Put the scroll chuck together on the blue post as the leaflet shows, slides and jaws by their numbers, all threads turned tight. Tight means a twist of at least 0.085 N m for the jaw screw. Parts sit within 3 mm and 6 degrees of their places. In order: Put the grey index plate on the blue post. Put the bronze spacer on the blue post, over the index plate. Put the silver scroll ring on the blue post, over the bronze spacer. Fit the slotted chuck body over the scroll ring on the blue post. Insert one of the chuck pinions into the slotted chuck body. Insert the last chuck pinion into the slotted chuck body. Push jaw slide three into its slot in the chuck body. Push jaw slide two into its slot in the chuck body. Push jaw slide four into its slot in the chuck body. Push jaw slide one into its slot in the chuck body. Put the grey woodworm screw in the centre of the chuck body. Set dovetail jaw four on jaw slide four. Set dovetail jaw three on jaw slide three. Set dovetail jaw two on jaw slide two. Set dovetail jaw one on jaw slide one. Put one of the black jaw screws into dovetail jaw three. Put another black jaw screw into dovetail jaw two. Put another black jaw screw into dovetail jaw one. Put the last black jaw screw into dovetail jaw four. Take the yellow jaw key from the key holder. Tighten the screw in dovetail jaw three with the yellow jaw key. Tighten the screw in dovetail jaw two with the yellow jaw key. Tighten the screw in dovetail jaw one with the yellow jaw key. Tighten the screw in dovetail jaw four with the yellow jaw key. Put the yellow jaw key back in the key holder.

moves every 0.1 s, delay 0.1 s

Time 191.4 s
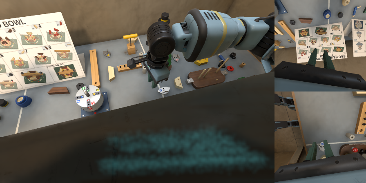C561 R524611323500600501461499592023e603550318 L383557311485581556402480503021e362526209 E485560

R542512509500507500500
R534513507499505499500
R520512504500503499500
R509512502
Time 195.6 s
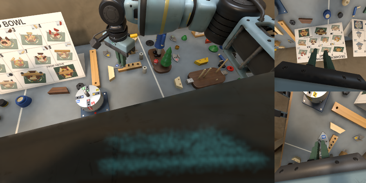C561 R481597342500600499417501556008e553543327 L383557311485581556402479503021e362526209 E485560

R463489512501487500500
R476499508501492500500
R489508505501496500500
R497508502
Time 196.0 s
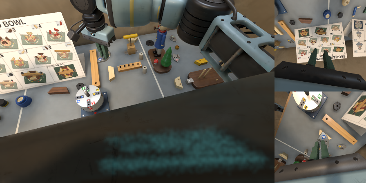C561 R467595347501600500409501541008e540542324 L383558312485582556402480503021e362526209 E485560

hold
hold
hold
hold
B499497506
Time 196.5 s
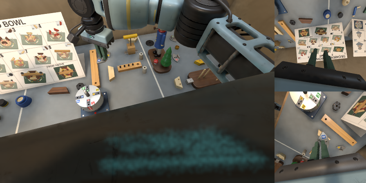C561 R467596347501600500409501541008e540542324 L383557311485582556402480503021e362526209 E485560

B497492517
R501499500 B496487531
B494482542
B493477552
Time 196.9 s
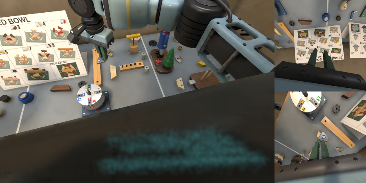C561 R467596347501600500409501541008e539542324 L383558311485582556402480503021e364526206 E485560

B492473561
B491470568
B491468573
B491467576
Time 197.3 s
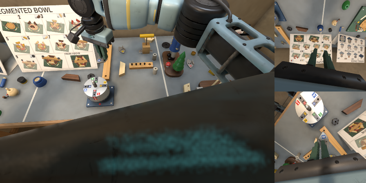C561 R467596347501600500409501541008e538542325 L383558311485581556402480503021e364526205 E485560

R500500500500500501500 B491466577
B490467576
B491468573
B492471567
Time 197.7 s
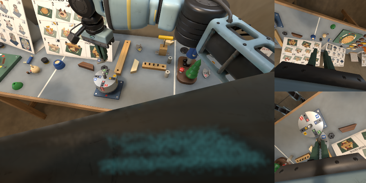C561 R466596347500600500409500541008e539542325 L383557311485581556402480503021e364526205 E485560

B492474559
B493478550
B495483539
B496488528
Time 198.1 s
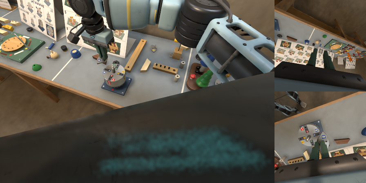C560 R466596347500600500409500541008e539543324 L383557311485581556402480503021e361526209 E485560

B498494516
hold
hold
hold
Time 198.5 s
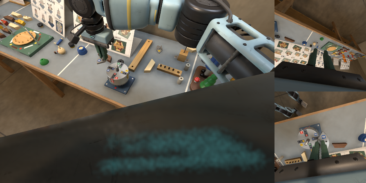C561 R467596347500600500409500541008e540542324 L383557311485581556402480503021e362526209 E485560

hold
hold
R500506500
R499513500
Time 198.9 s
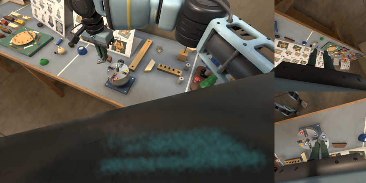C561 R466596347500600500409500541008e540543324 L383557311485581556402480503021e362526209 E485560

R499513500500500499500
R500508500
R500504500500500500500
hold
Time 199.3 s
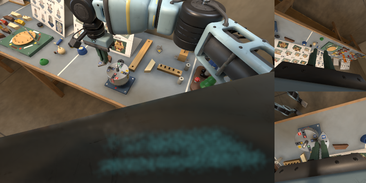C561 R466601347501600500409501541008e539545324 L383557311485582556402480503021e362526209 E485560

hold
hold
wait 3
R509500496
R517501492
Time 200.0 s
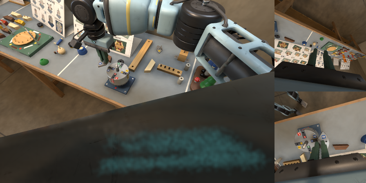C561 R468601346501600500409501541008e541545324 L383558311485582556402480503021e362526209 E485560

R519503492
R516504493
R510506496
R505507498
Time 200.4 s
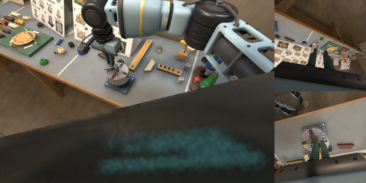C561 R474603344500600500409500541008e549547326 L383557311485582556402480503021e362526209 E485560

R502505499
hold
hold
hold
R499501500500499500500
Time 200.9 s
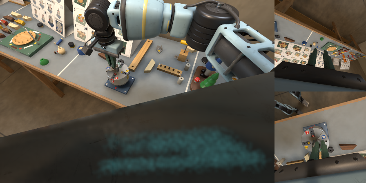C561 R475604343501600500409501541008e549548326 L383557311485582556402480503021e362526209 E485560

R499503500
R500504500
R500504500
R500504500
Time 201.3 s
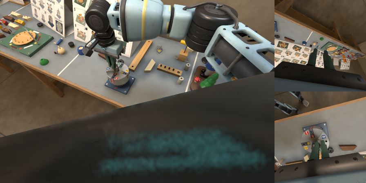C561 R475606343501600500408501540008e549549326 L383557311485582556402480503021e362526209 E485560

R500504500
R500503500
R500502500
hold
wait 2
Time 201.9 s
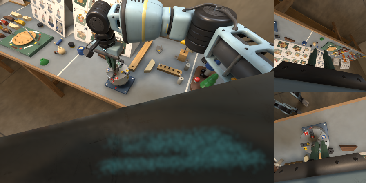C561 R475607343500600500408501540008e549549326 L383558311485582556402480503021e362526209 E485560

R500500500
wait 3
R500500500500500500510
R500500500500500500503
hold
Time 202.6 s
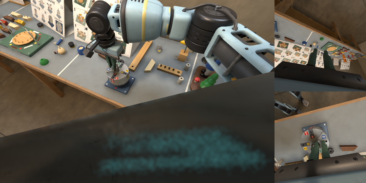C561 R475607343500600500408500540015e549549326 L383557311485582556402480503021e362526209 E485560

hold
hold
hold
R499495501
